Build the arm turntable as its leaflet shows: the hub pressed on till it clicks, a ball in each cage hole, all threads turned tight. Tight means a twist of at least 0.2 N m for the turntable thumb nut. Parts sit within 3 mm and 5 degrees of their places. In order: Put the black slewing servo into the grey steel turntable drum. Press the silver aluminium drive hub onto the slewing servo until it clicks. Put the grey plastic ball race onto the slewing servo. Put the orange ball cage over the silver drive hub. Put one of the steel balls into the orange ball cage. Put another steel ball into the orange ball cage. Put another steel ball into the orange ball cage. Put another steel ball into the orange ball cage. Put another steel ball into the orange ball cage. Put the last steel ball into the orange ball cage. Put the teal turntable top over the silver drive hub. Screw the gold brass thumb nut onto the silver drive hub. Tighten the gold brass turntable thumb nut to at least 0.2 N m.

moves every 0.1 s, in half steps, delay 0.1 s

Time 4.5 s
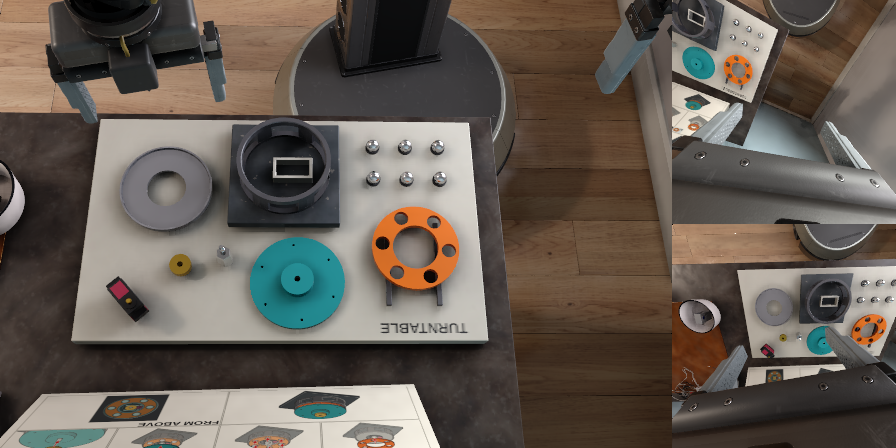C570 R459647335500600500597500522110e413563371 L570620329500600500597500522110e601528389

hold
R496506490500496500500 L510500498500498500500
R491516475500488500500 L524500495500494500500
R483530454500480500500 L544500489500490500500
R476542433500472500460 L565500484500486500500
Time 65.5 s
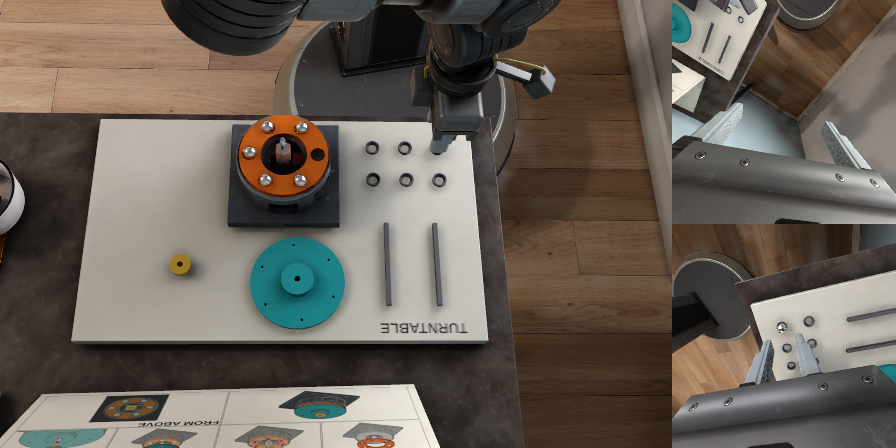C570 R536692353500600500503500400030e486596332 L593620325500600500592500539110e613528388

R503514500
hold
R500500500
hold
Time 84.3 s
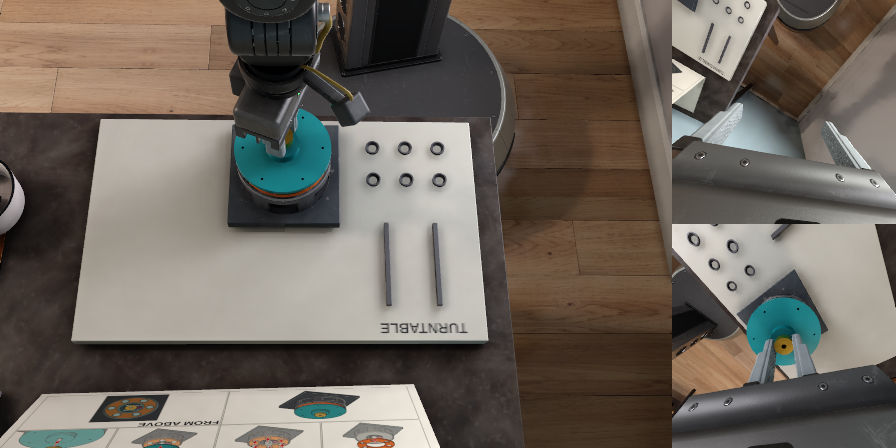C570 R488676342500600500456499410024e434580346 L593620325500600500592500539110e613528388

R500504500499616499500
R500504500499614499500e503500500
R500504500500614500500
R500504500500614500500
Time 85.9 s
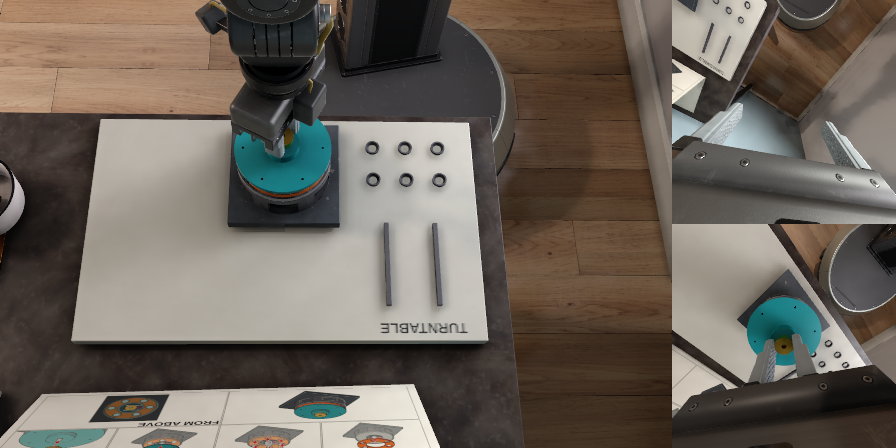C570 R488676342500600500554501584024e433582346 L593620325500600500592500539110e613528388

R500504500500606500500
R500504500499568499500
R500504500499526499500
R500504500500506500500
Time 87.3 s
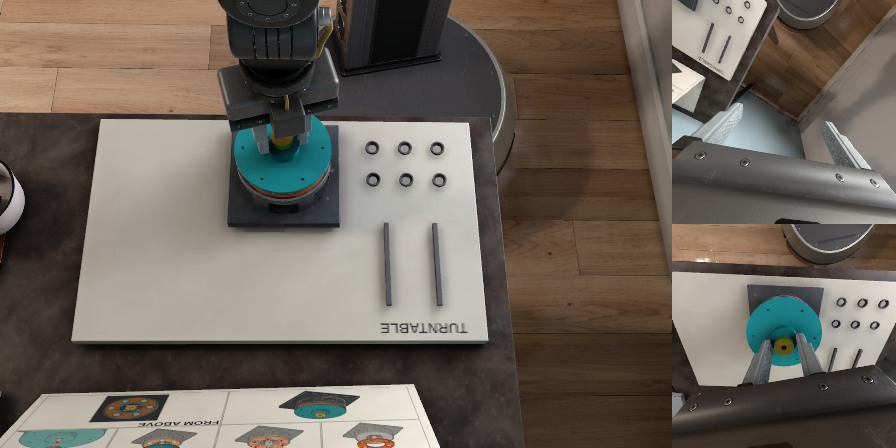C570 R488676342500600500596501528034e433583346 L593620325500600500592500539110e613528388

R500500503500432500500e496494502
R500498500500400500500
R501498499500388500500
R501500499500388500500e500496500
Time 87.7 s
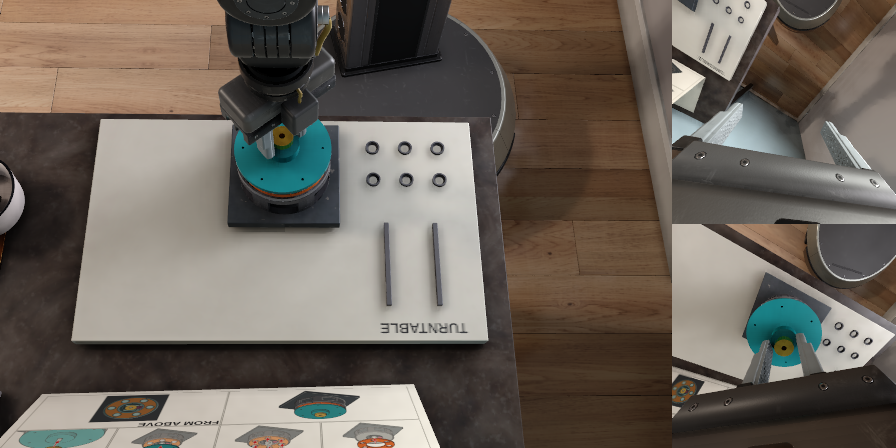C570 R488676342500600499562500579034e433582346 L593620325500600500592500539110e613528388

R499500501501386501500
R500498500500386500500
R501498501500386500500
R500500500500386500500e500496500
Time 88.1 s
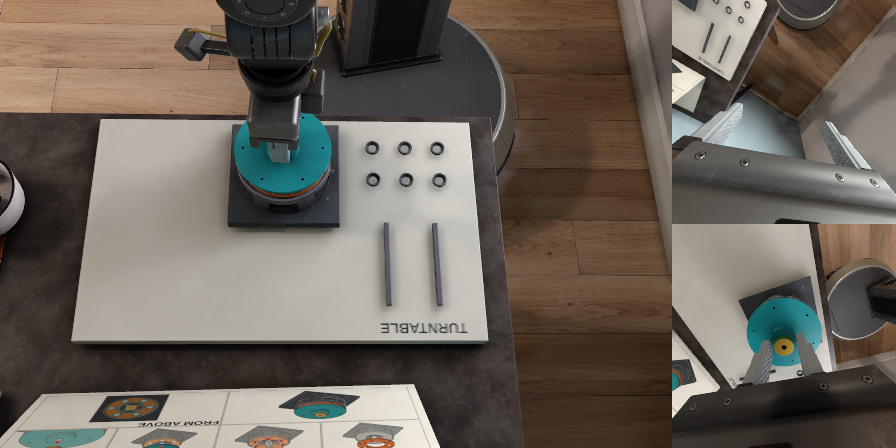C570 R488676342500600500485500599034e433582346 L593620325500600500592500539110e613528388

R500500500499386501500
R500500500499386501500
R501500501500386500500e500496500
R500500500500386500500
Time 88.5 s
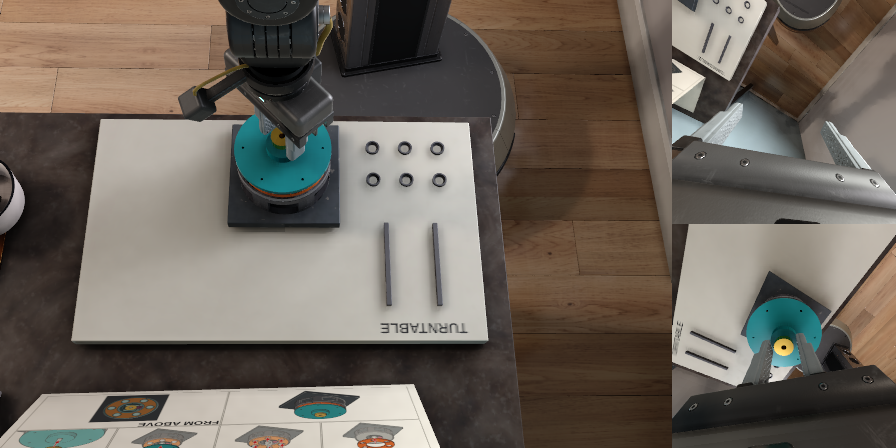C570 R488676342500600500417500556034e434582346 L593620325500600500592500539110e613528388

R500498500500386500500
R499500501500386500500
R500500500500386500500e503494500
R500500500500386500500
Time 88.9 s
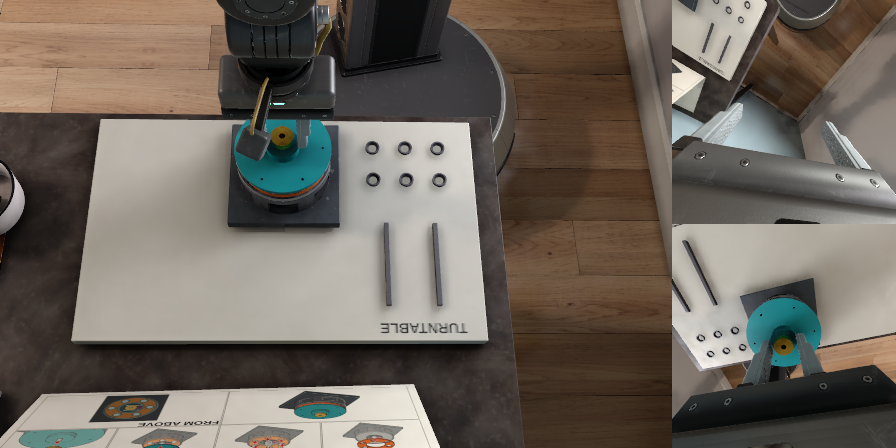C570 R488676342500600500403500477034e433581346 L593620325500600500592500539110e613528388

R500498500500386500500
R500500500500388500500
R500500500500386500500e503496500
R500500500499386501500
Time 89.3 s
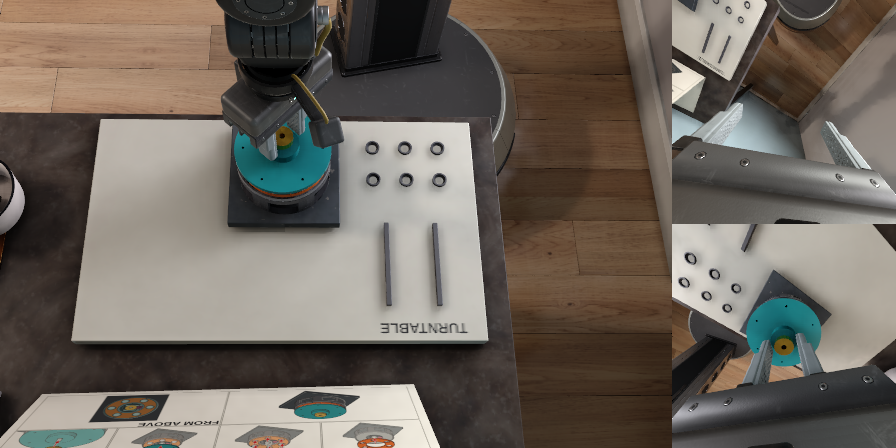C570 R488676342500600500450500413034e434581346 L593620325500600500592500539110e613528388

R501498501499386501500
R501498501500386500500e503496500
R500500500501386501500
R500500500500386500500
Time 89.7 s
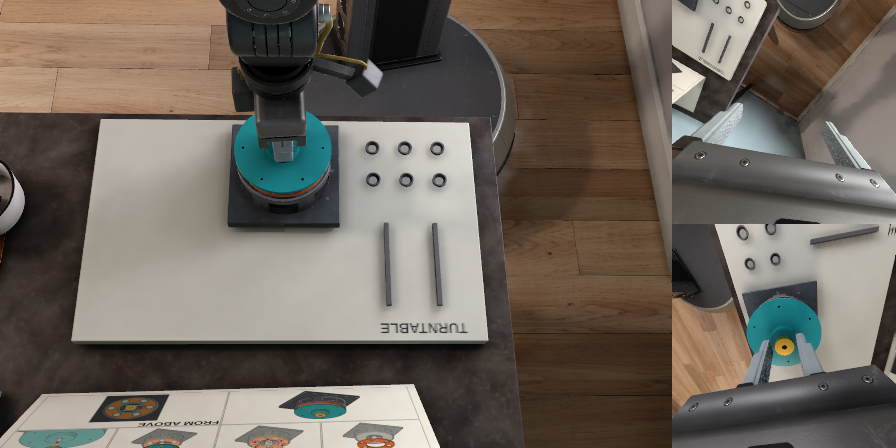C570 R488676342500600499529500404034e434580346 L593620325500600500592500539110e613528388

R500500500500386500500
R500500500500386500500e499496501
R500500500501386501500
R500498500501410501500
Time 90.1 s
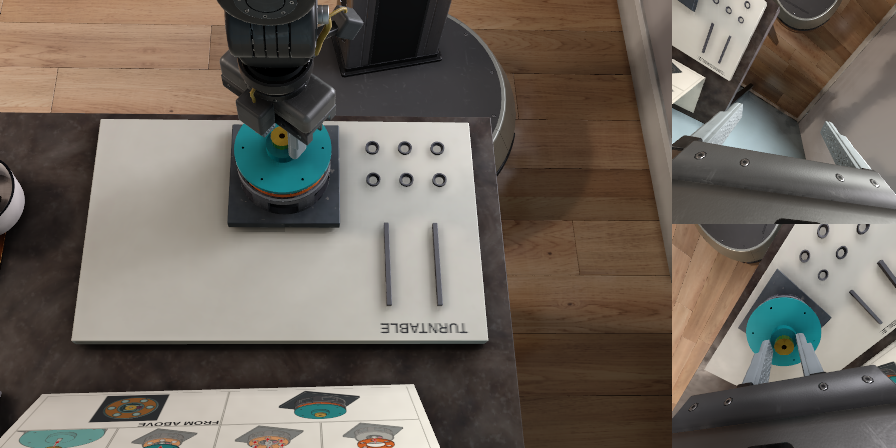C570 R488676342500600499585500448034e434580346 L593620325500600500592500539110e613529388

R500498500500454500500
hold
hold
R501500501500502500466
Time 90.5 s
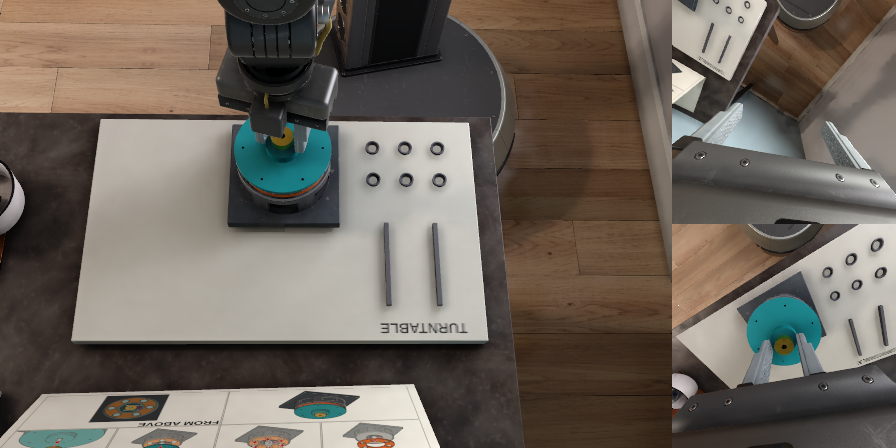C570 R488676342500600500597500476034e434580346 L593620325500600500592500539110e613529388

hold
R500500500500500500500
hold
R500500500500524500500
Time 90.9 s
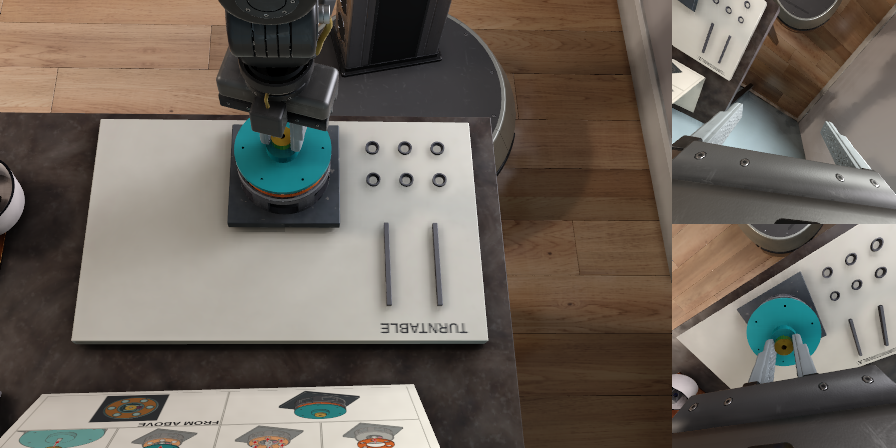C570 R488676342500600500597500476024e434580346 L593620325500600500592500539110e613529388

R500502500500568500500e501498499
R500502500500602500500
R500502500500612500500
R500502500500614500500e500502500
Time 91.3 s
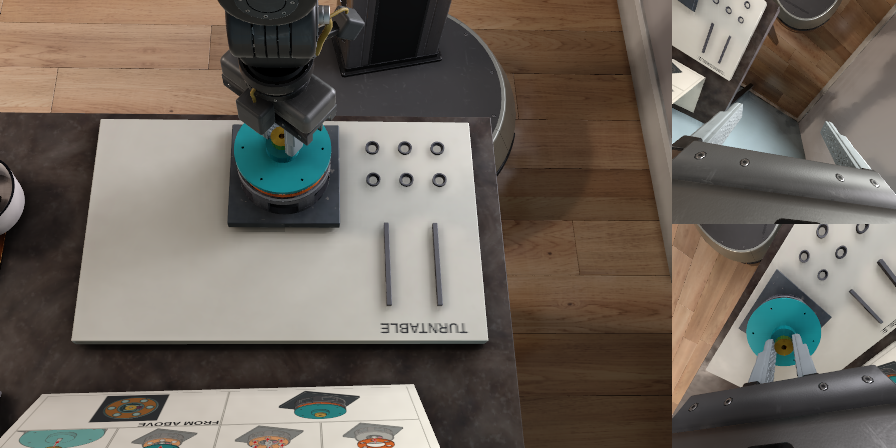C570 R488676342500600500565500424024e434580346 L593620325500600500592500539110e613528388

R500502500500614500500
R500502500500614500500
R500502500500612500500e497502500
R499502501499614499500
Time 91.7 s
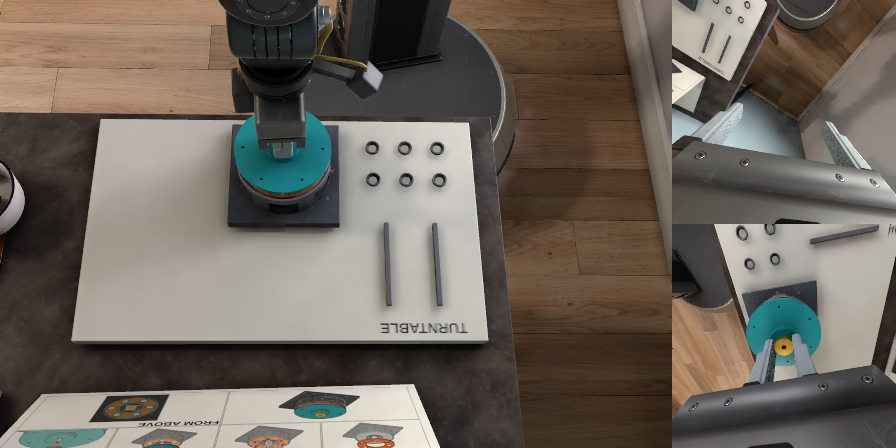C570 R488676342500600500499500400024e434580346 L593620325500600500592500539110e613529388

R499502501500614500500
R500502500500614500500e501502499
R500502500500614500500
R500502500500614500500
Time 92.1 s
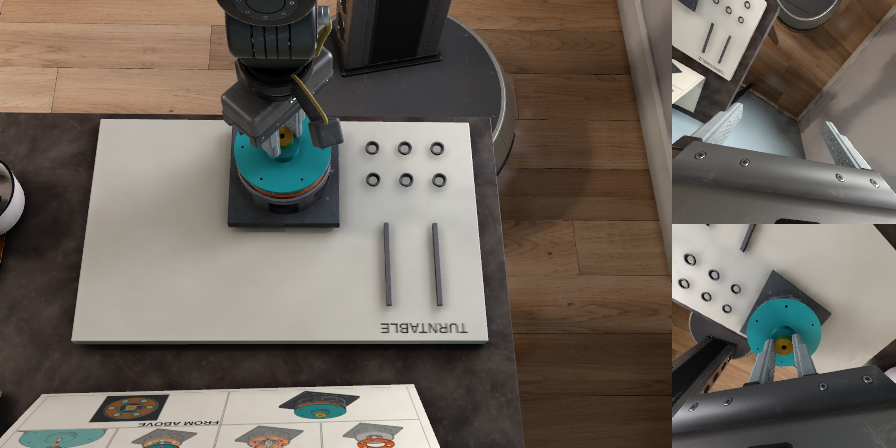C570 R488676342500600500419500441024e434581346 L593620325500600500592500539110e613528388

R499502501500614500500e500502500
R499502501500614500500
R500502500500614500500
R500502500500612500500e500502500
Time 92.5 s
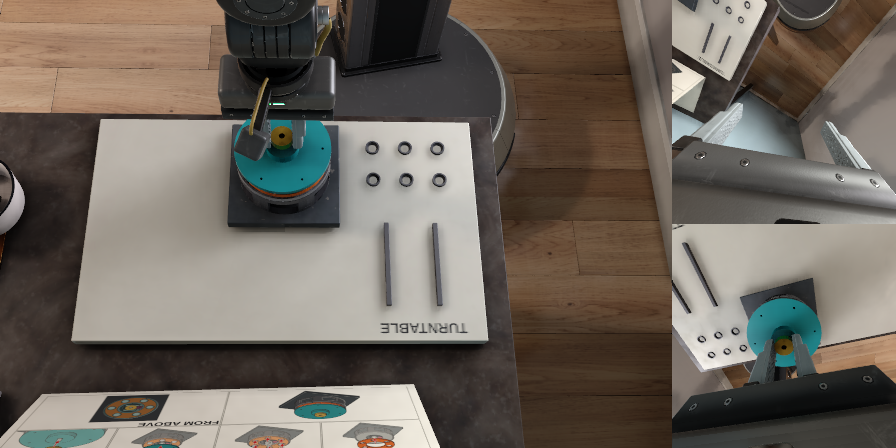C570 R488676342500600500402500520024e433582346 L593620325500600500592500539110e613528388

R501502501500612500500
R501502501500614500500
R500502500500616500500e501502499
R500504500500614500500
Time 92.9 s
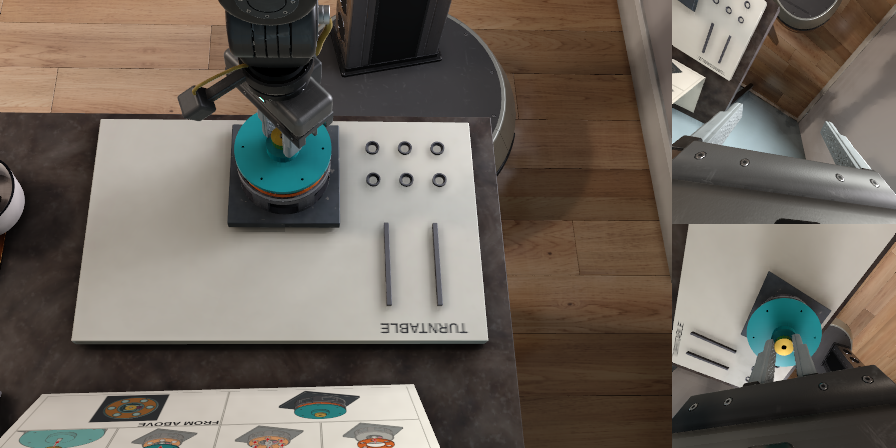C570 R488676342500600499439500579024e433582346 L593620325500600500592500539110e613529388

R501504501500614500500
R501502501500616500500e501502499
R500504500501614499500
R500504500501614499500
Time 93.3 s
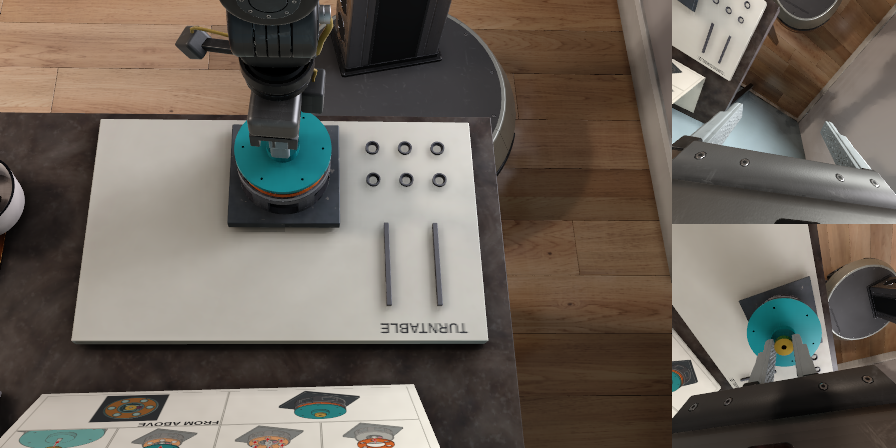C570 R488676342500600500526500597024e433582346 L593620325500600500592500539110e613528388

R500504500500614500500e497502500
R500504500500614500500
R500504500500614500500
R500504500500590500500e501498499
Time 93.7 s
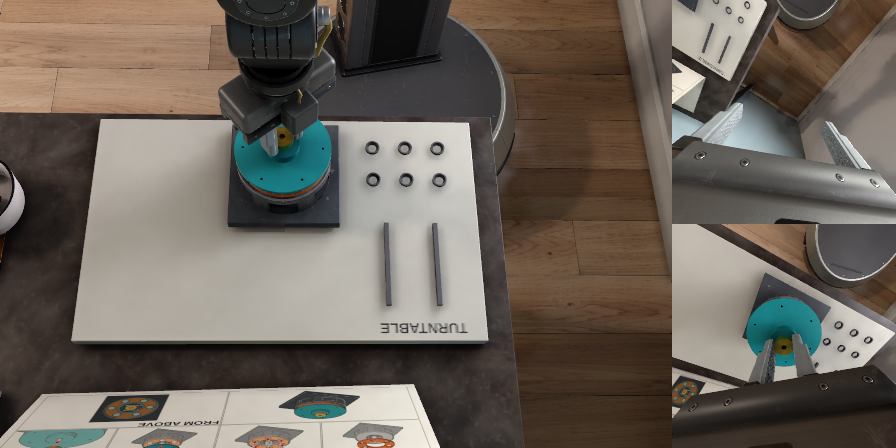C570 R488676342500600500583500555024e433582346 L593620325500600500592500539110e613529388

R500504500500546500500
hold
hold
hold
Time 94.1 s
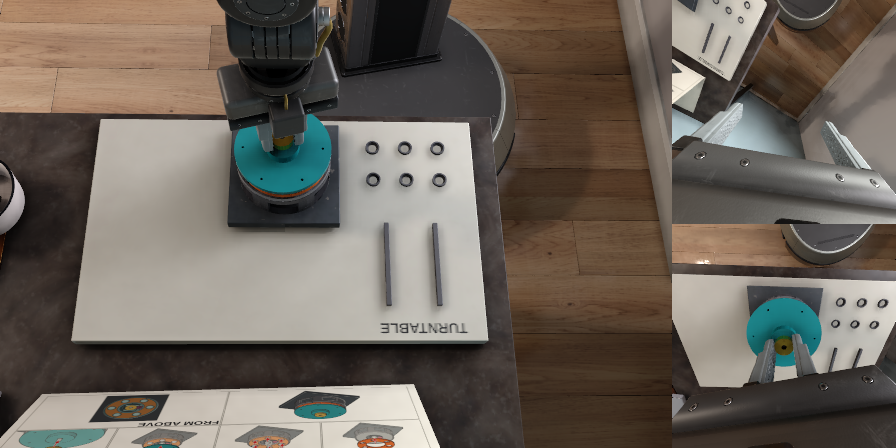C570 R488676342500600500596500527024e433582346 L593620325500600500592500539110e613528388

R500504500500500500510
hold
hold
hold
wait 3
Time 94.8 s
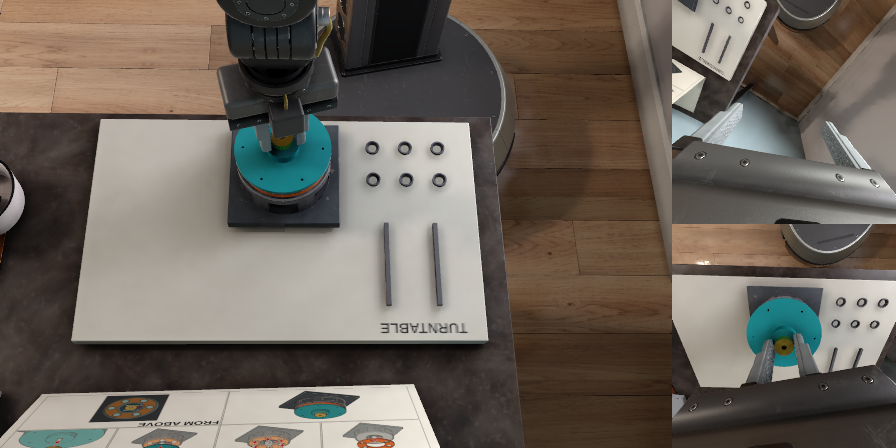C570 R488677342500600500596500527034e433582346 L593620325500600500592500539110e613528388

hold
R501498501499474499500
R501498501500430500500
R500498500500398500500
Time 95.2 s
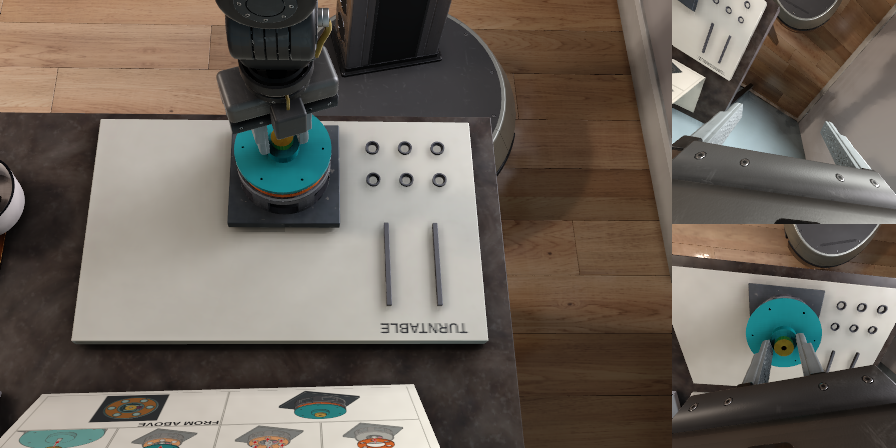C570 R488677342500600500592500540034e433582346 L593620325500600500592500539110e613528388

R500500500500388500500
R500500500500388500500e503496500
R500500500499388501500
R500498500499386501500
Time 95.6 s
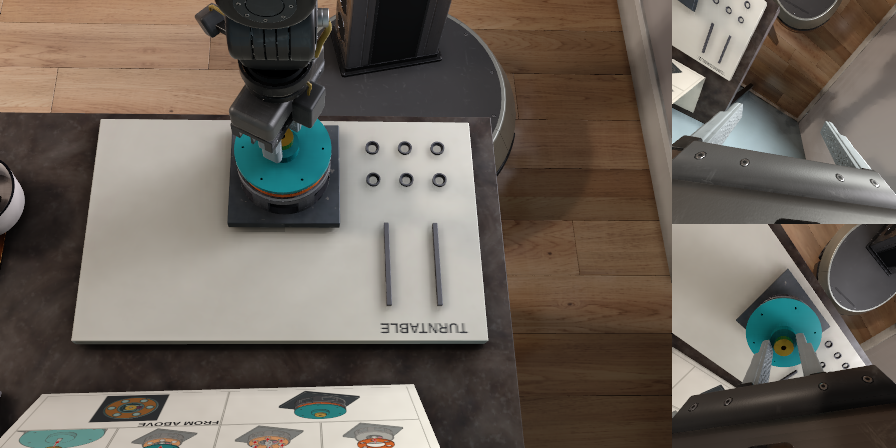C570 R488677342500600500526500596034e433582346 L593620325500600500592500539110e613528388

R500498500500384500500
R500500500500386500500e503494500
R499502501500388500500
R500500500500386500500
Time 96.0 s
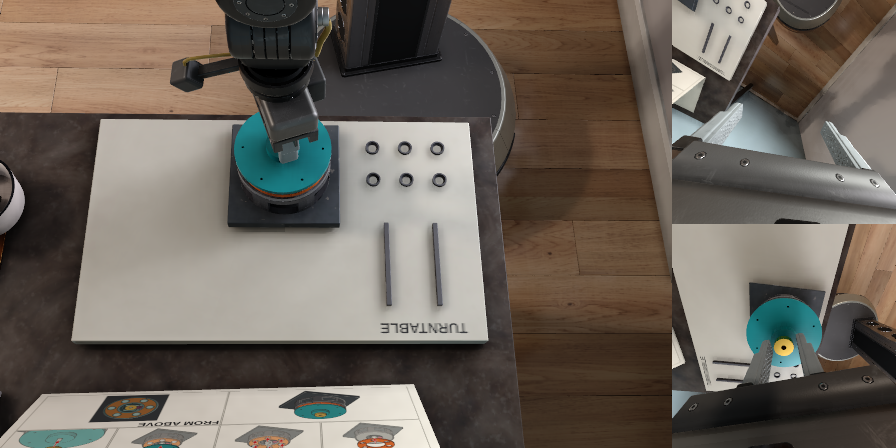C570 R488677342500600500447500585034e434582346 L593620325500600500592500539110e613528388

R500498500500386500500
R500498500500386500500e506494500
R500500500500386500500
R500500500500386500500
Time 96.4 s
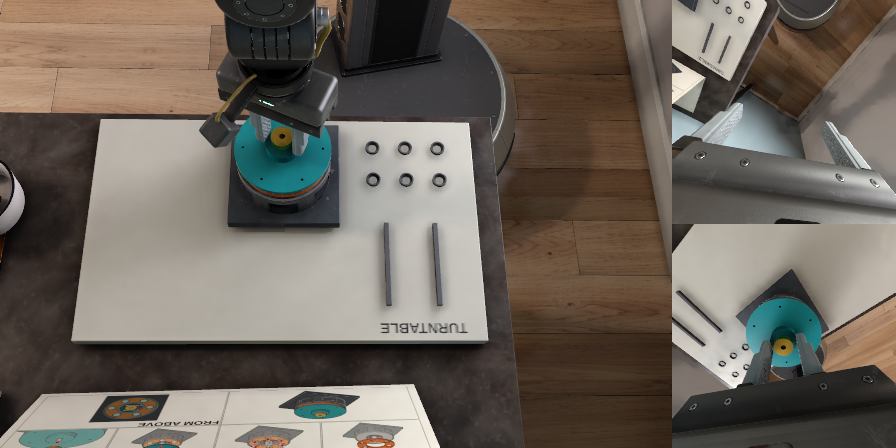C570 R488676342500600500404500529034e433582346 L593620325500600500592500539110e613528388

R500500500500386500500
R500500500499386501500e501496499
R500500500500388500500
R501498501500386500500
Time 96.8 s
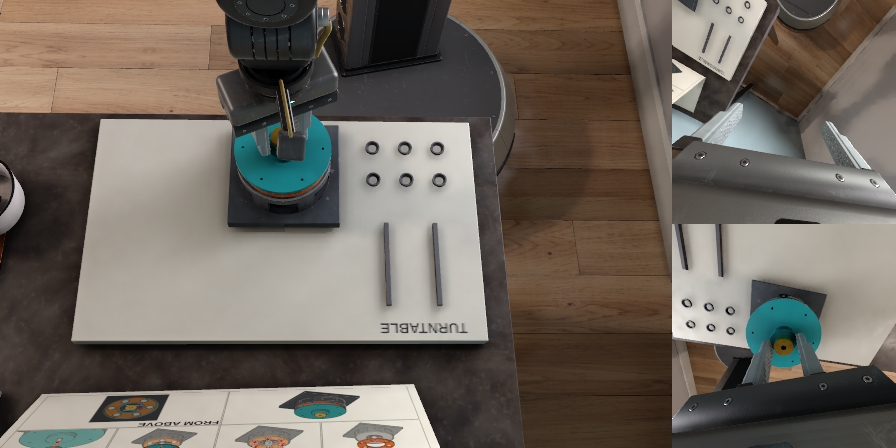C570 R488676342500600500420500441034e434581346 L593620325500600500592500539110e613528388

R501498501500386500500e500494500
R500500500500386500500
R500500500500388500500
R500500500500386500500e499498501
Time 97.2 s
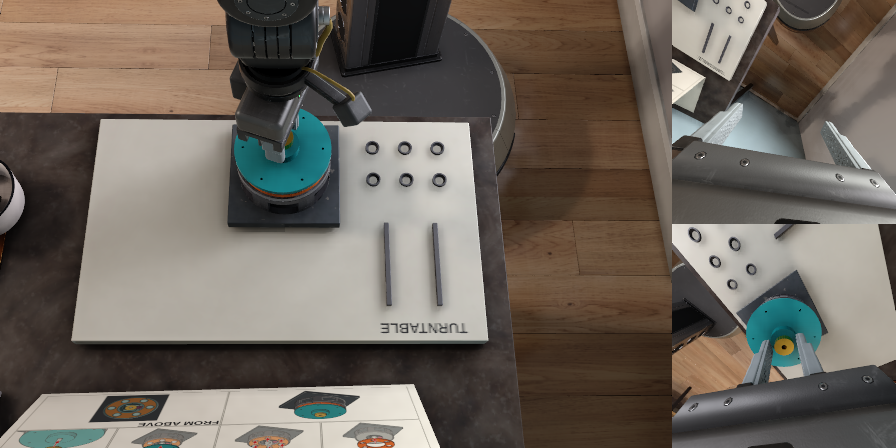C570 R488676342500600500489500401034e434581346 L593620325500600500592500539110e613528388

R500500500500386500500
R500498500500386500500
R500498500500388500500e503494500
R500500500500386500500
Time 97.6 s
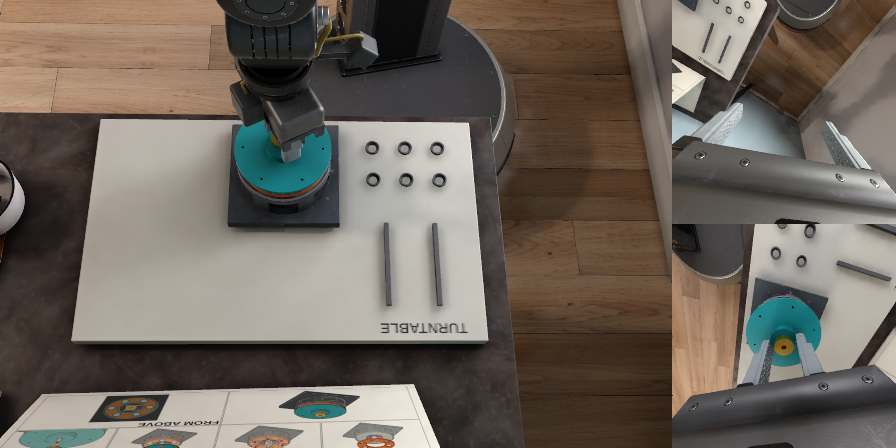C570 R488676342500600500557500418034e434581346 L593620325500600500592500539110e613529388

R500500500500386500500
R500500500500410500500
R500500500500454500500
hold
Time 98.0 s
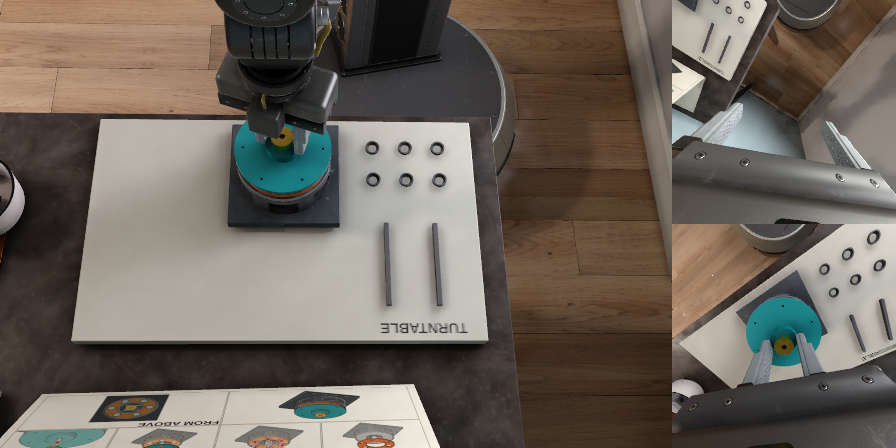C570 R488676342500600500597500475034e434580346 L593620325500600500592500539110e613528388

hold
R501498501500500500466
hold
hold
R500500500
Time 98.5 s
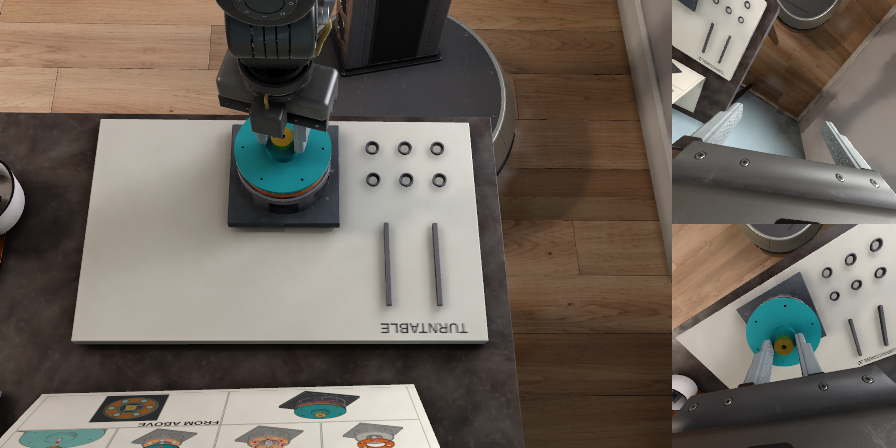C570 R488676342500600500597500476025e434580346 L593620325500600500592500539110e613528388

hold
hold
R500502500499526501500
R500502500500570500500e504498498
R500502500500602500500
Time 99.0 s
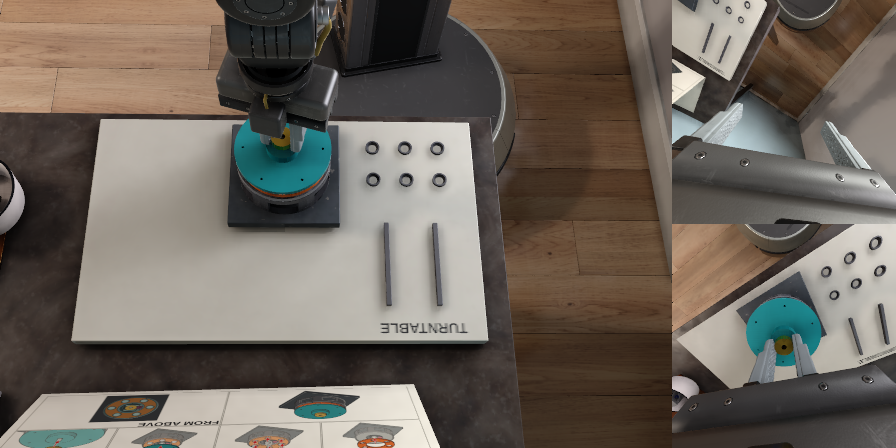C570 R488676342500600499593500463024e434580346 L593620325500600500592500539110e613528388

R500502500500612500500
R499502501500614500500e500502500
R499502501500614500500
R499502501500614500500
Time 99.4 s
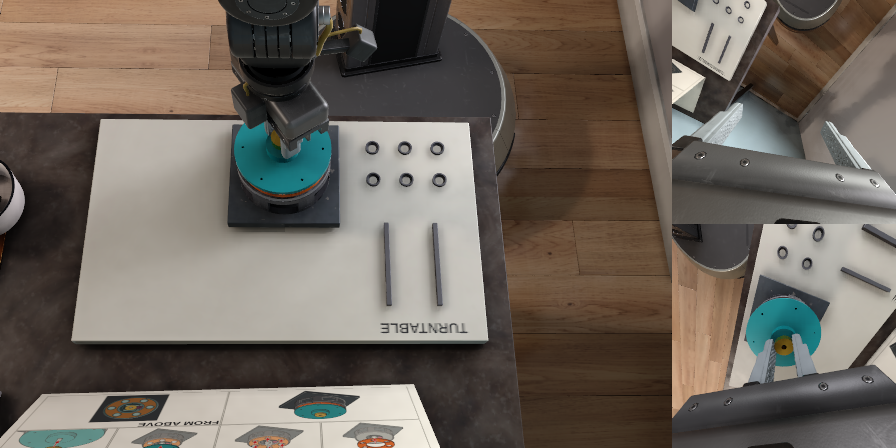C570 R488676342500600499547500412024e434580346 L593620325500600500592500539110e613528388

R500502500500616500500e501504499
R500502500500614500500
R500502500500614500500
R499502501500614500500e496502502
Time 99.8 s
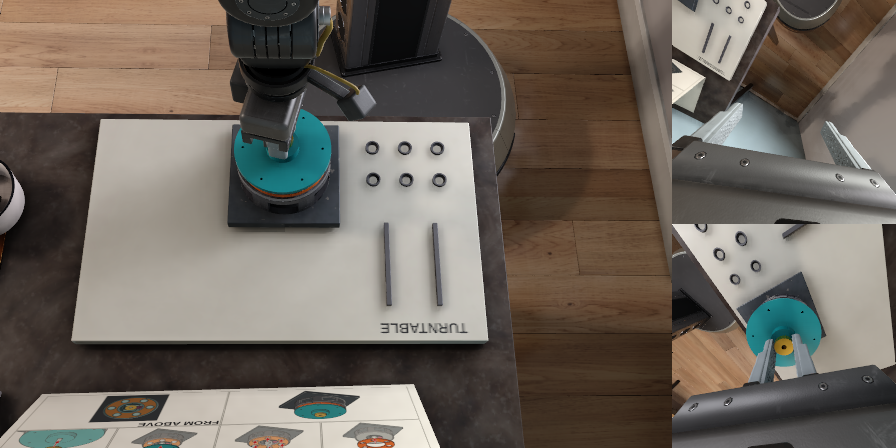C570 R488676342500600500458500409024e434581346 L593620325500600500592500539110e613528388

R499504501499614499500
R499504501500614500500
R500504500500614500500e499500499
R500504500500614500500
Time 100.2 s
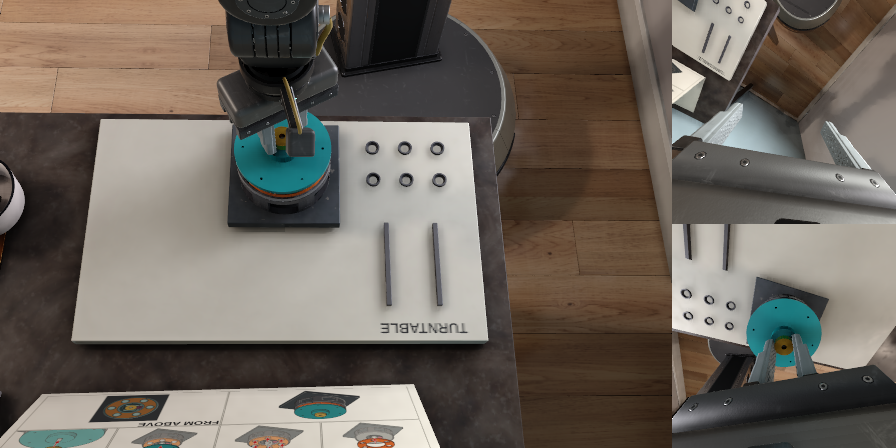C570 R488676342500600500405500469024e434581346 L593620325500600500592500539110e613529388

R500504500500614500500
R499504501500614500500e497502500
R499504501500614500500
R500504500500614500500
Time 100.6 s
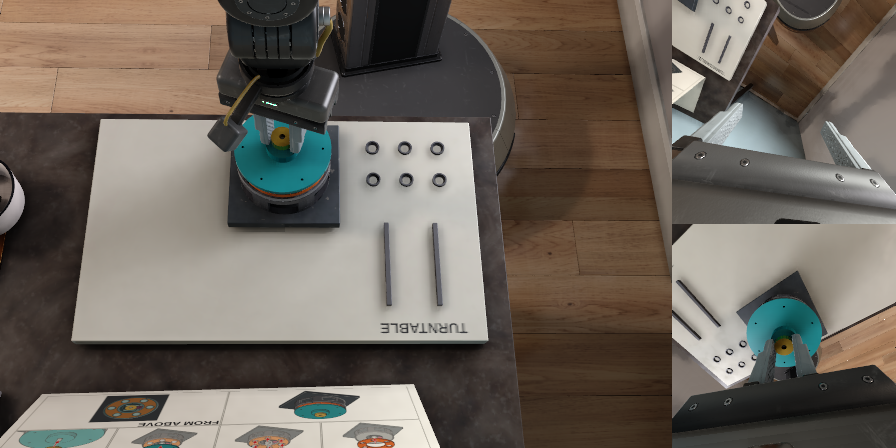C570 R488676342500600500408500539024e434581346 L593620325500600500592500539110e613529388

R500504500500614500500
R500504500500614500500e501500499
R500504500499616499500
R500504500500614500500
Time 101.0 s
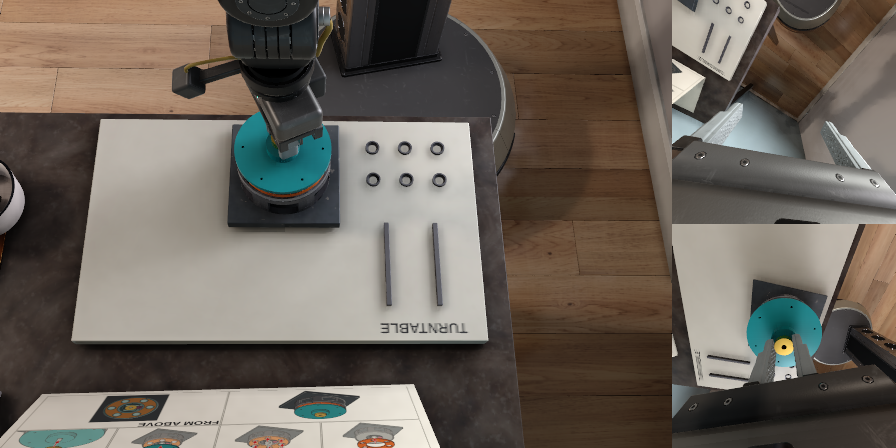C570 R488676342500600500476500597024e434582346 L593620325500600500592500539110e613528388

R500504500500614500500
R500504500500614500500e501500499
R500504500499614499500
R500504500499614499500
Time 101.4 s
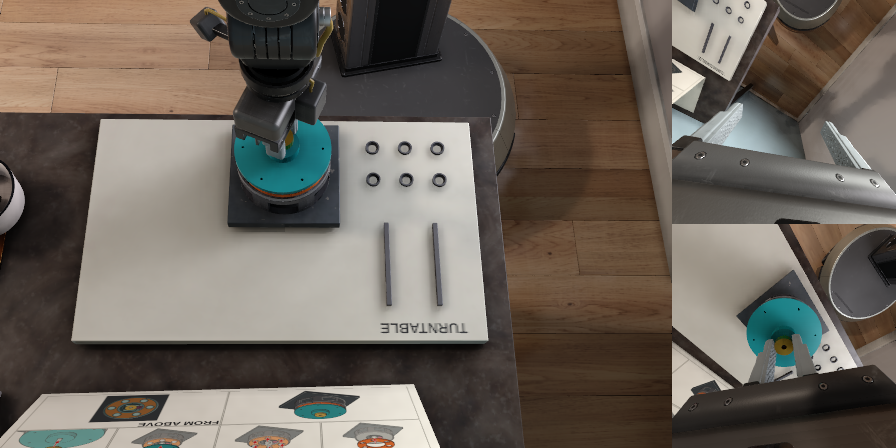C570 R488676342500600500555500584024e434582346 L593620325500600500592500539110e613528388

R500504500500614500500
R500504500500590500500e501500499
R500504500500546500500
hold
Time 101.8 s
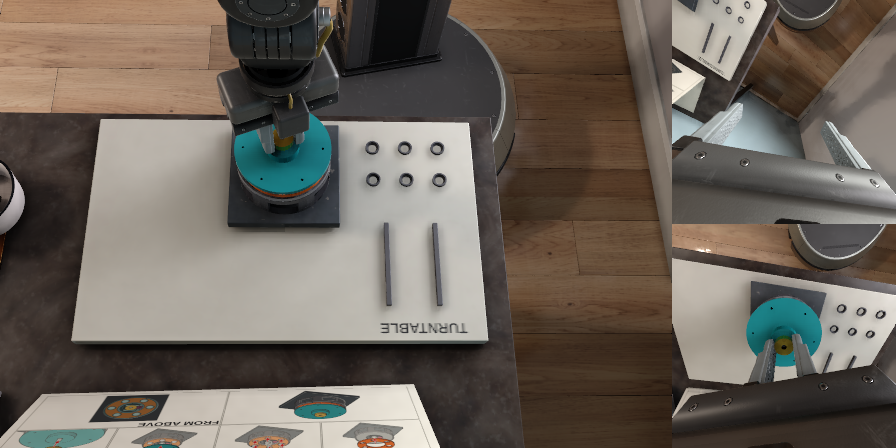C570 R488676342500600500595500533024e433583346 L593620325500600500592500539110e613528388

R500504500500502500500
hold
hold
R500504500500498500510
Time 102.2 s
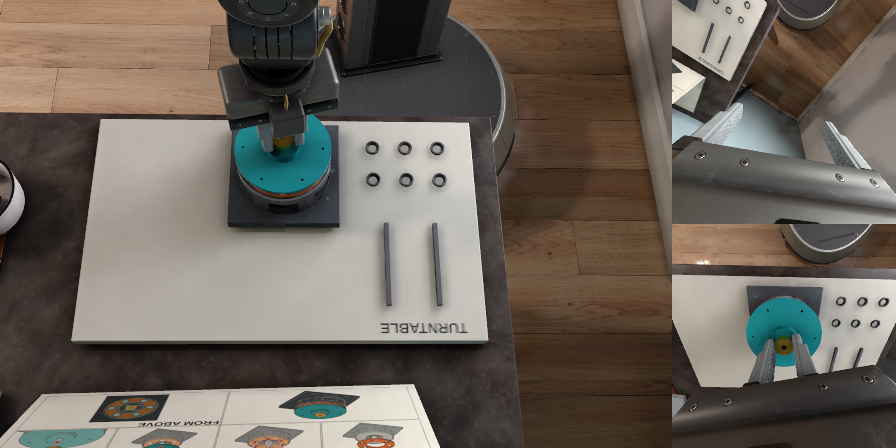C570 R488676342500600500596500526024e434582346 L593620325500600500592500539110e613528388

hold
hold
hold
R499498501500492500500
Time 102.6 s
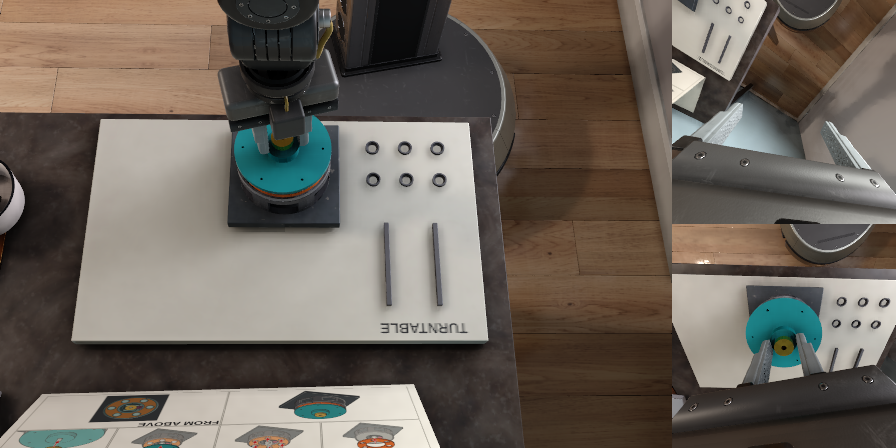C570 R488677342500600500596500527034e434583346 L593620325500600500592500539110e613528388

R500498503500454500500
R500498500500412500500
R500500500500392500500e503496500
R500500500500388500500
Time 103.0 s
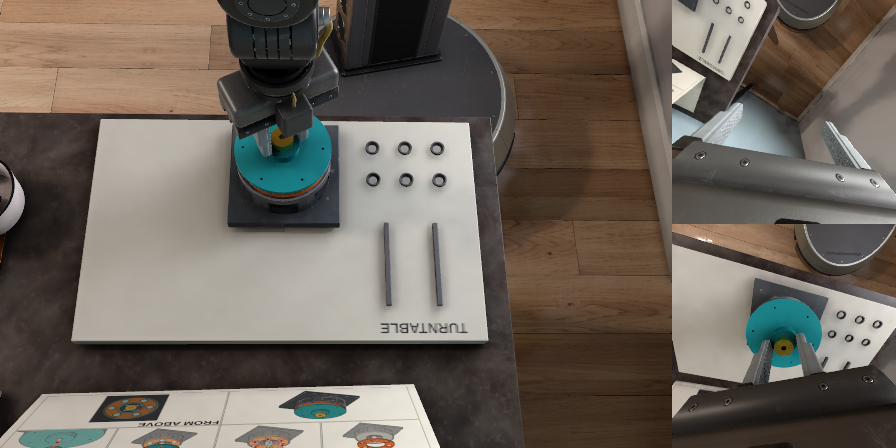C570 R488677342500600500583500556034e433583346 L593620325500600500592500539110e613528388

R500500500500386500500
R500500500500386500500
R500500500500386500500e503494500
R500500500500386500500
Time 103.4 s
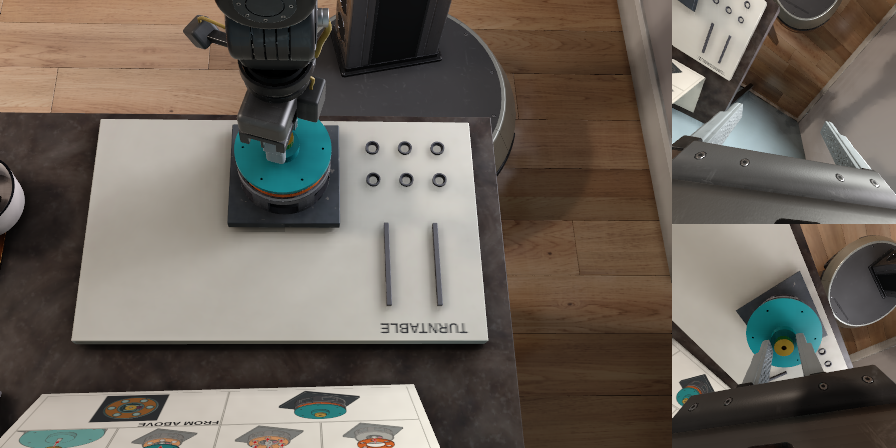C570 R488677342500600500506500600034e433582346 L593620325500600500592500539110e613528388

R501498501500386500500
R501498501499386501500
R500500500499386501500e501496499
R500500500500384500500
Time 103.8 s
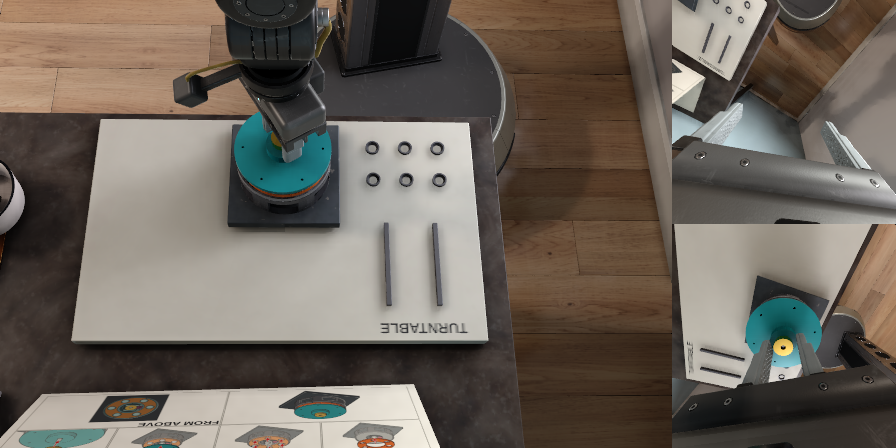C570 R488677342500600499431500572034e434582346 L593620325500600500592500539110e613529388

R501498499500386500500
R500500500500386500500e503496500
R500500500500386500500
R500500500500386500500
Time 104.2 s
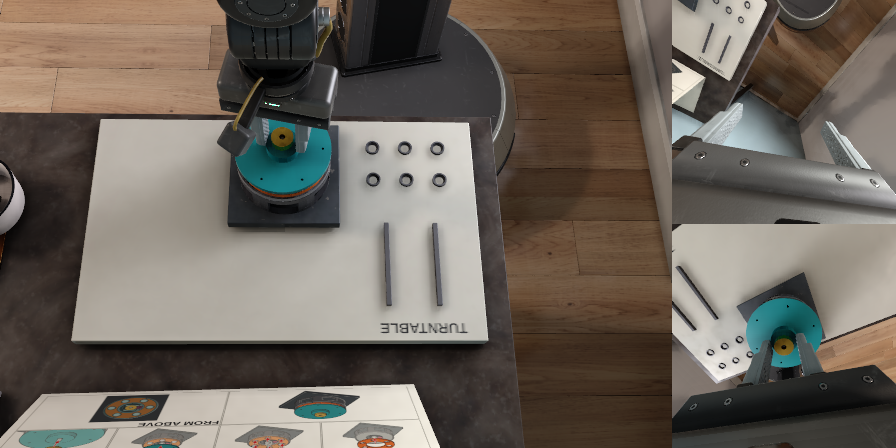C570 R488677342500600500400500498034e434581346 L593620325500600500592500539110e613528388

R500500500500384500500
R500500500500388500500e503494500
R500498500500386500500
R499498501500386500500
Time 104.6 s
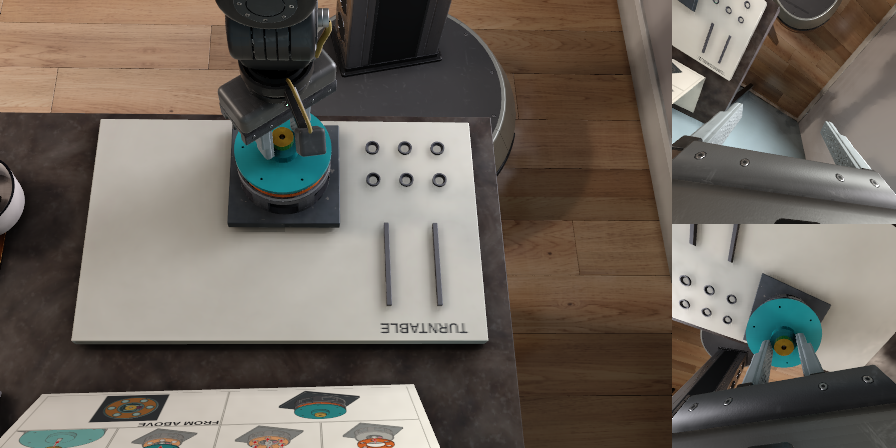C570 R488677342500600500433500425034e434581346 L593620325500600500592500539110e613529388

R500500503500386500500
R500500500500388500500e507496498
R500500500500386500500
R500498500500386500500
